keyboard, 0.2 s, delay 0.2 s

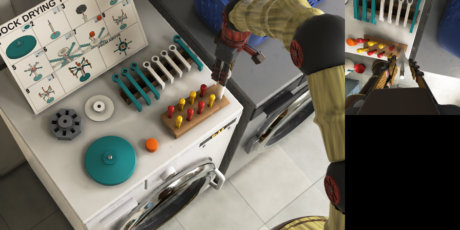R 218 1333 738, 0 100 -1, 60 0 80, 37. Base. Camera 1496, 5 91 41, 100 -5 0

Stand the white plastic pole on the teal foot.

> r16 x10
